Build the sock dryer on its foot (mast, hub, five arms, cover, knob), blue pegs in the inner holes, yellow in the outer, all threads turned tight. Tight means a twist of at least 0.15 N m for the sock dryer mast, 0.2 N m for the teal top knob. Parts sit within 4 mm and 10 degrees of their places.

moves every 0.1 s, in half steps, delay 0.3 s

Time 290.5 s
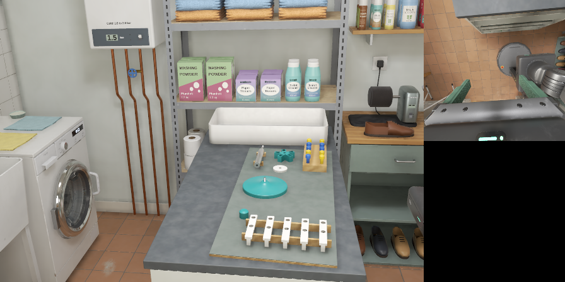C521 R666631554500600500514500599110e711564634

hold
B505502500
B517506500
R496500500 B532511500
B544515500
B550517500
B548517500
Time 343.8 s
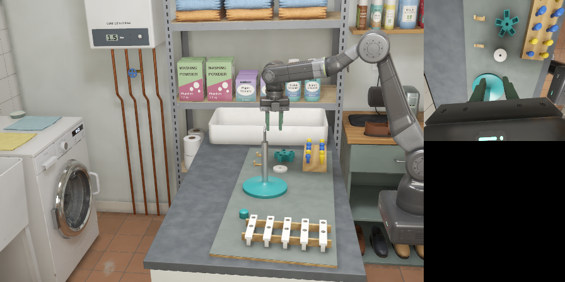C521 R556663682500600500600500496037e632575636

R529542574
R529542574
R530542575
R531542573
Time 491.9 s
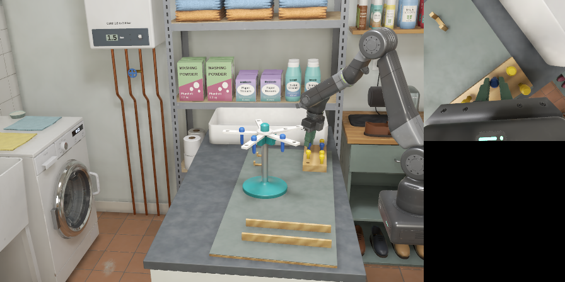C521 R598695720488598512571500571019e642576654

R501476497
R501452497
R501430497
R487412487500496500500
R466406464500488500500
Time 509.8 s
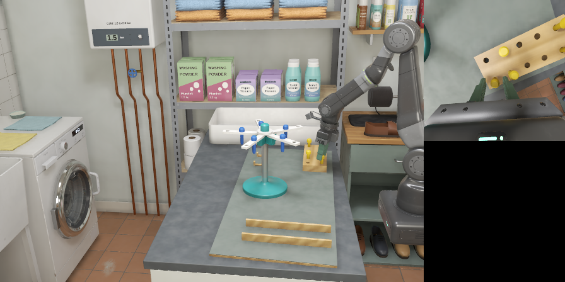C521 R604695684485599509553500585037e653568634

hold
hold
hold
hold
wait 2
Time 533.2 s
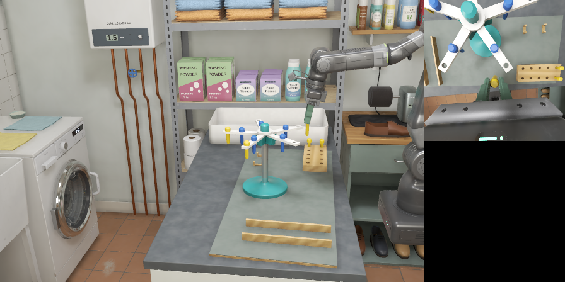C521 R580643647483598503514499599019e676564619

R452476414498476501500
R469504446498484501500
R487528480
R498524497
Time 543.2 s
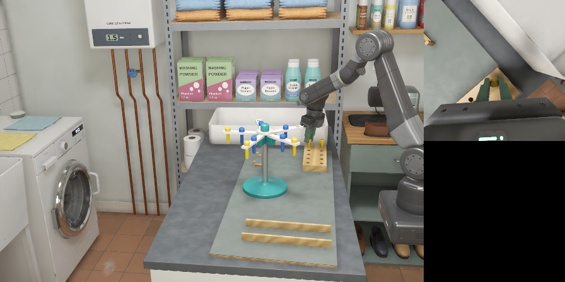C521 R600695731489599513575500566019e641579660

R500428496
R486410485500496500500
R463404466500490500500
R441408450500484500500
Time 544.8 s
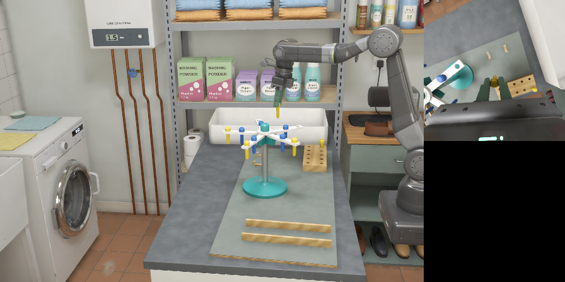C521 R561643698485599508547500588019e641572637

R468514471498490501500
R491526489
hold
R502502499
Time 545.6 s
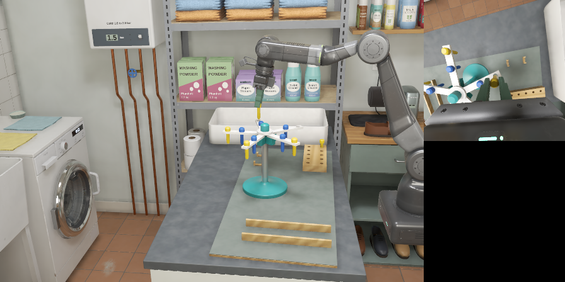C521 R540637681484599505531501595019e631575634

R502522499
R502528499
R502536499
R502544499
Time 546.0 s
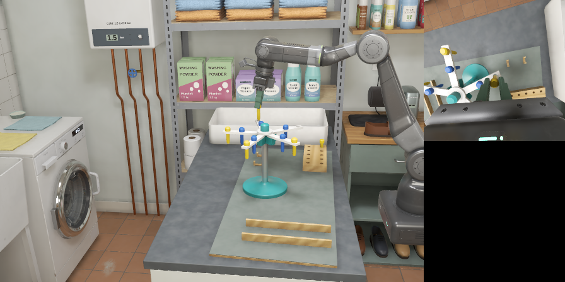C521 R540639681484599505531501595019e631575634

R502542499
R502530499
R503516498
hold
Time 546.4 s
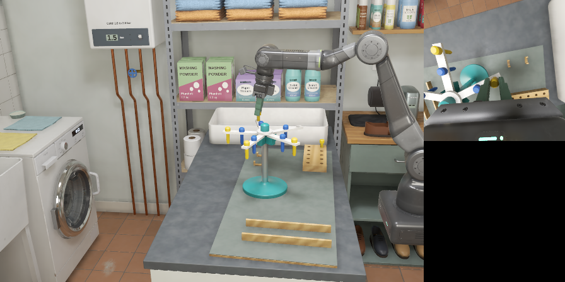C521 R540645681484599505531501595019e630576634

hold
R502498499
hold
hold
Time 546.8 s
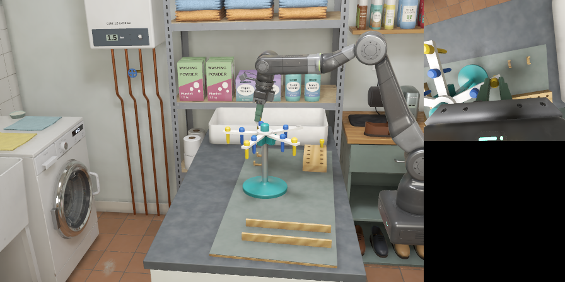C521 R540651681484599505531501595019e630576634

hold
R503498501
hold
hold
hold
R502498499501500502518
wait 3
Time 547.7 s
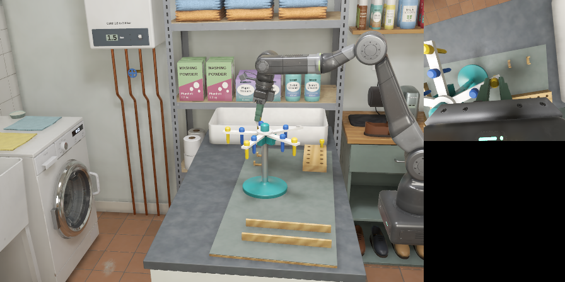C521 R540651681484599505531501595019e629576635

hold
hold
R503486498
R503462498
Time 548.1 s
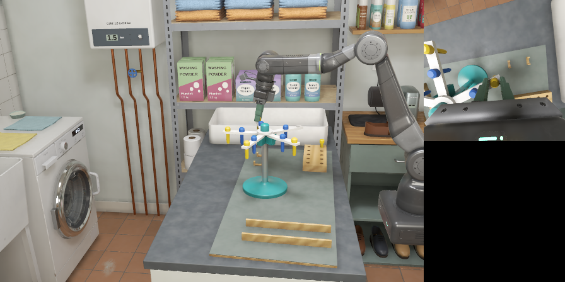C521 R540651681483598505531500595036e630576634

R523454511500504500500
R557468535500512500500
R586490555500518500500
R599506561500520500500
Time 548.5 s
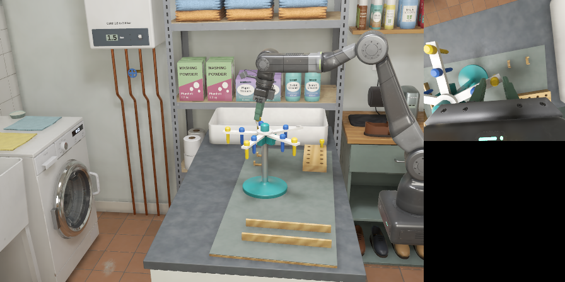C521 R540648681483598505531500595037e631576634

R601516560500520500500
R601520560500520500500
R599528561502522499500
R597536558502522499500
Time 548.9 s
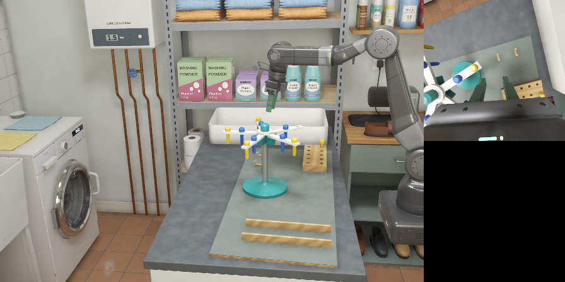C521 R556645691484598507542501591037e641572635

R593548556501522497500
R587558554499520498500
R584564552500520500500
R583568550502522499500
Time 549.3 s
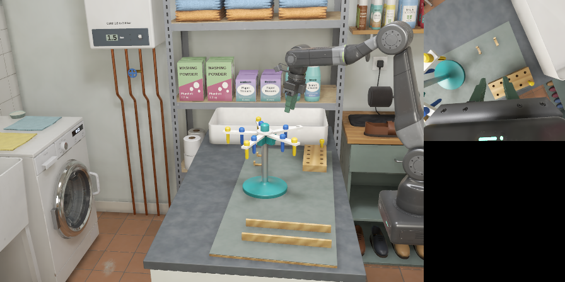C521 R576651704485598509555501583037e650569637

R582568548502522499500
R580570549502520499500
R578570546502518499500
R570570541502518499500
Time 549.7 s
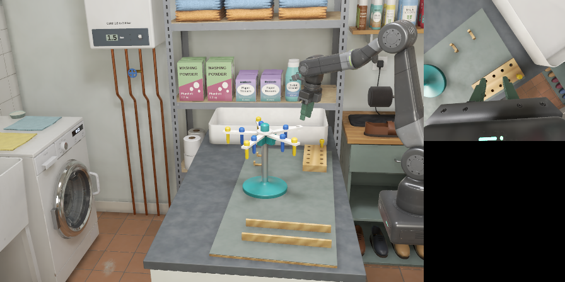C521 R595665716487598511568501573037e653569641

R551564530502514499500
R525554513
R507534500
R501514497
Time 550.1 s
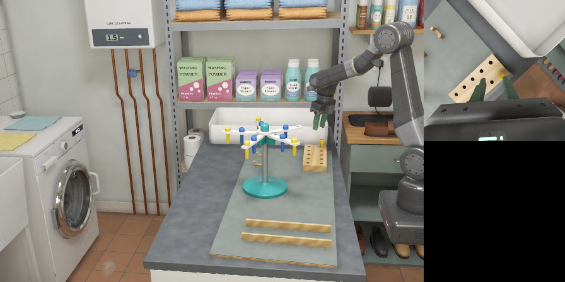C521 R611680726489598513578500563037e652571649

hold
hold
hold
hold
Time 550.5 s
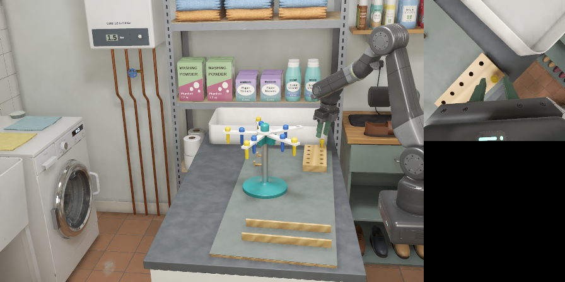C521 R614688728490598514579500561037e650573654

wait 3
R499512498
R499528498
R501532497
R501526497
R501514497
hold
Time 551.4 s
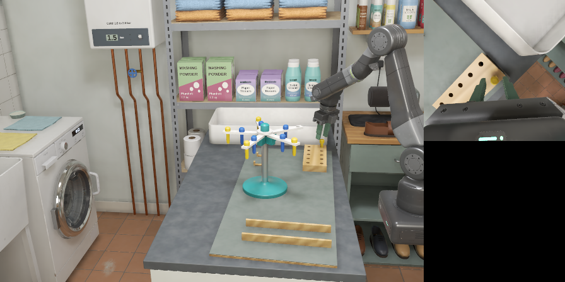C521 R614691728490598514579500561037e649574655

hold
hold
R502498499500502500463
hold
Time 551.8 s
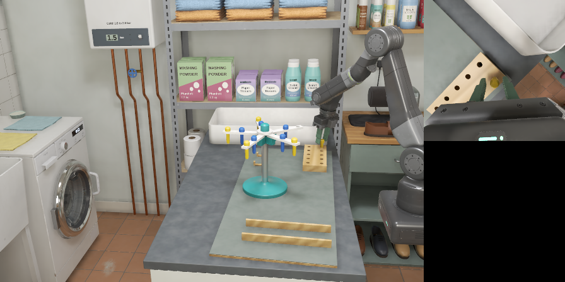C521 R614695728490598514579500561037e648575657

R501500497500500500500
hold
R501498497
hold
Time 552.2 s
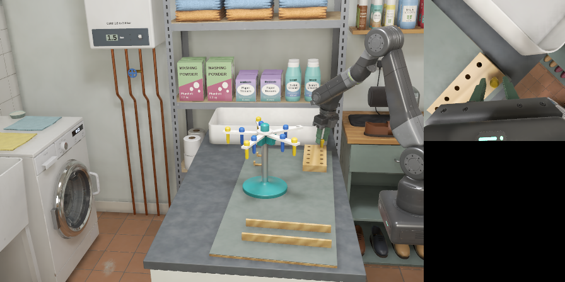C521 R614695729490598514580500560037e648575657

R501490497
R501476497
R501452497
R501426497
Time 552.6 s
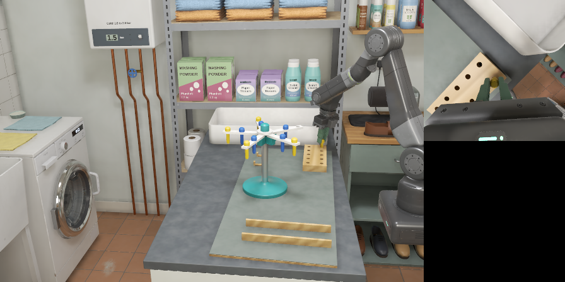C521 R614695728490598514580500561019e648575657

R491410482500494500500
R474406455500486500500
R460408431500480500500
R453416416500476500500
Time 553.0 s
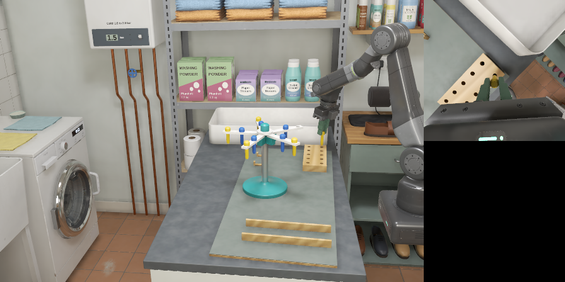C521 R614683728490598514579500561019e651573652

R450422411498474501500
R450424411498472501500
R449426409500472500500
R448430408500472500500
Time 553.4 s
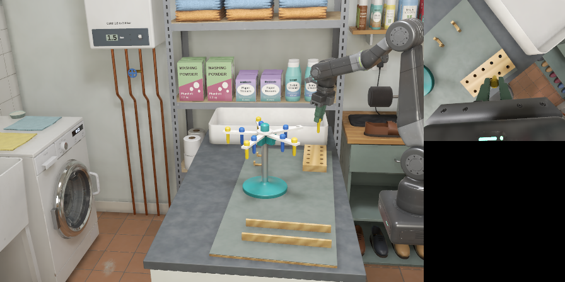C521 R606666715488598513571499571019e658567638

R446436404498472501500
R445440403498472501500
R444444401498472501500
R443446399498474501500
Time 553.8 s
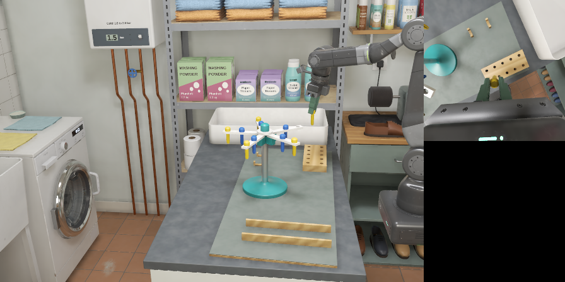C521 R594649694486598510553499585019e666565627

R443454399500474500500
R444460401500474500500
R454482422498478501500
R475514459498488501500
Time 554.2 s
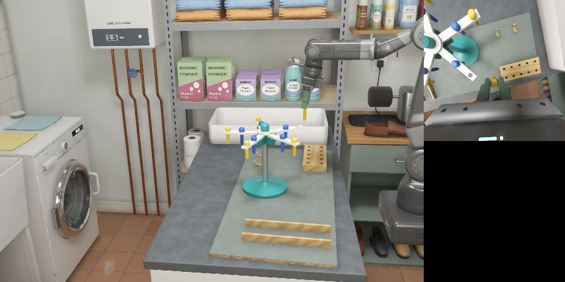C521 R582637673484598507535499594019e670564622

R490528487
hold
R502504499
R502500499
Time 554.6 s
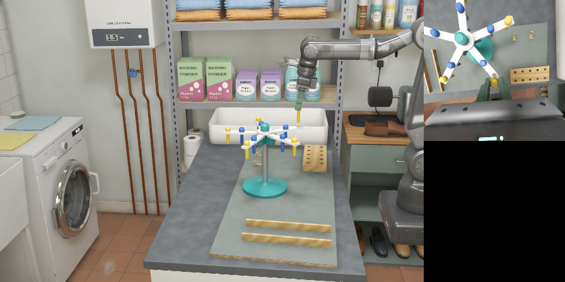C521 R574636659483598505523499597019e669564621

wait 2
R500500500
hold
R501500502
R501500502
hold
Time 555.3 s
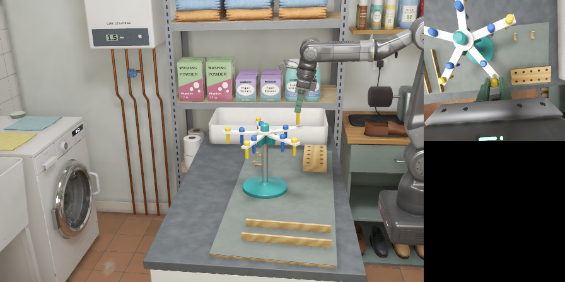C521 R574637659483598505523499597019e668564621

hold
R500508500
R502518499
R502528499
R502534499
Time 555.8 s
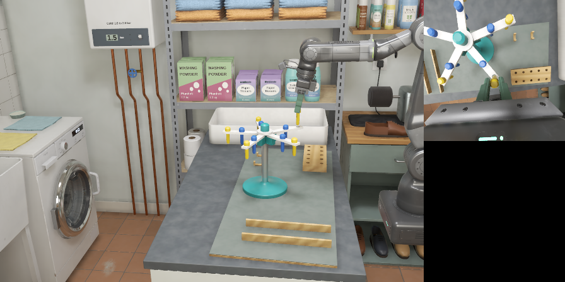C521 R574637659483598505523499597019e668564621

R500542500
R500544500
R502536499
R503524501
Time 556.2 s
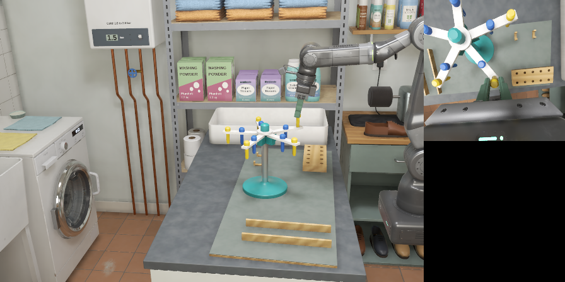C521 R574642659483598505523499597019e667564621

R502512499
R502504499
hold
hold
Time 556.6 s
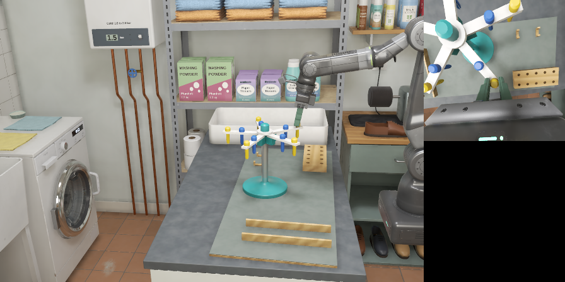C521 R574650660483598505523499597019e665565622

R500498500500500500522
hold
R502500499
hold
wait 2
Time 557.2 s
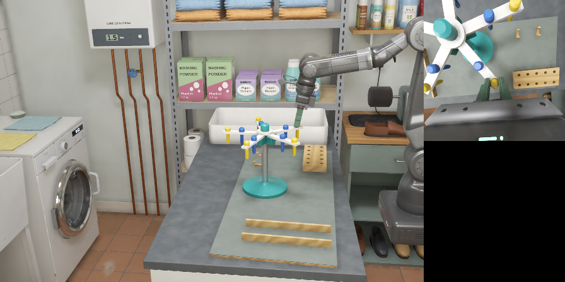C521 R574651660483598505523499597020e665565622

R500484500
R500460500
R508434498
R518410496
R525412494
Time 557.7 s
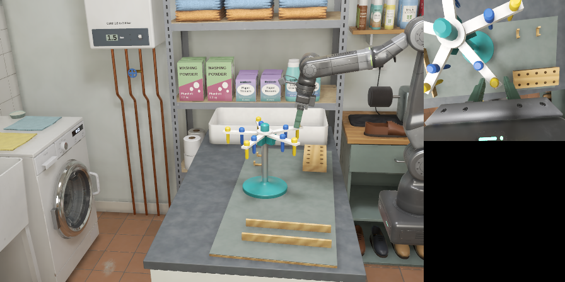C521 R574650659483598505523499597041e665565622

R523434495
R516462495
R508484498
hold
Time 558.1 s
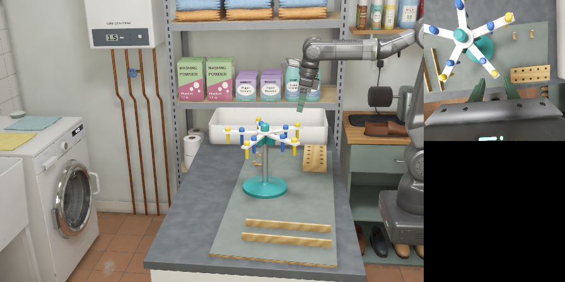C521 R576635659483598505523499597041e672564620

hold
hold
hold
hold
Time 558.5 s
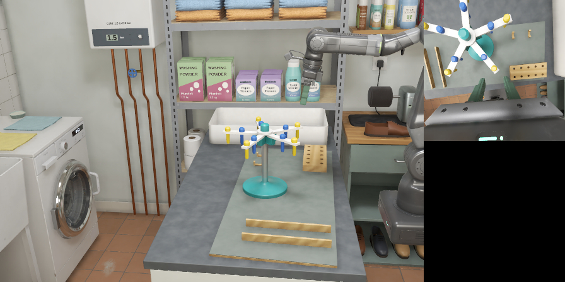C521 R579628658483598505523499597041e674564620

hold
hold
hold
hold
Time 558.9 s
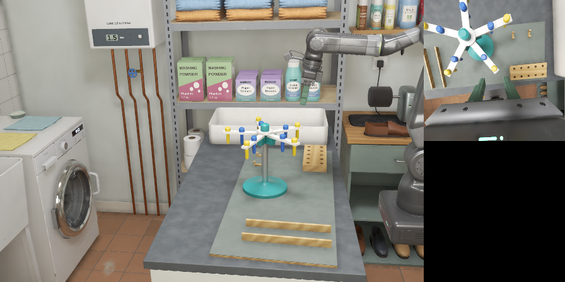C521 R579629658483598505523499597041e674564620

hold
hold
hold
hold
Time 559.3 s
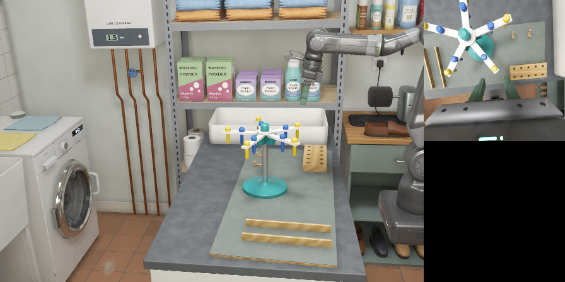C521 R579629658483598505523499597041e674564620

done
